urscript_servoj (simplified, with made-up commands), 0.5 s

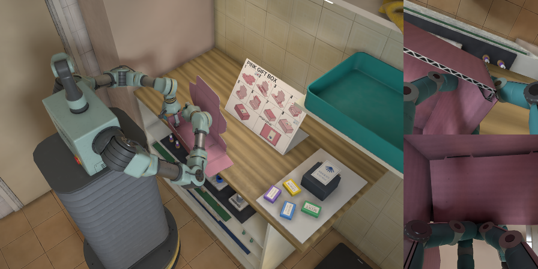R joints 37 17 -45 91 87 -63 -79, 532 79 877, 23 84 -49, -77 46 44, 0, tips 0 -1 137, -4 8 145, -10 -2 147. L joints 58 25 -71 103 106 -124 74, 456 96 834, 0 0 -100, -77 64 0, 27, tips 0 21 144, 20 -12 145, -18 -8 144. Torso joints 387. Base. Camera -184 -1024 2191, 38 53 -76, 77 -63 -5
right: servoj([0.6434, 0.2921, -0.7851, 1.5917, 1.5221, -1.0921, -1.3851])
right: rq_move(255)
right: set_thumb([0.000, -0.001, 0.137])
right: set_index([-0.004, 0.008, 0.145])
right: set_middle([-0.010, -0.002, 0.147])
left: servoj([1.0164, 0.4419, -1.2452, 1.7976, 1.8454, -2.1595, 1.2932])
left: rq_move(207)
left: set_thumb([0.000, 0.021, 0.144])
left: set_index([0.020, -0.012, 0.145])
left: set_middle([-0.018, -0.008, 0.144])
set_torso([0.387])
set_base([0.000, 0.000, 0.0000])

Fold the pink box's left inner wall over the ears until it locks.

right: servoj([0.6457, 0.2965, -0.7871, 1.6058, 1.5180, -1.0969, -1.3673])
right: set_thumb([0.000, -0.011, 0.144])
right: set_index([-0.007, -0.004, 0.140])
right: set_middle([0.005, -0.003, 0.140])
left: servoj([1.0223, 0.4518, -1.2450, 1.8081, 1.8536, -2.1607, 1.2952])
left: rq_move(255)
left: set_thumb([0.000, 0.005, 0.137])
left: set_index([-0.004, 0.003, 0.131])
left: set_middle([0.002, -0.002, 0.135])
set_base([0.000, 0.000, 0.0003])
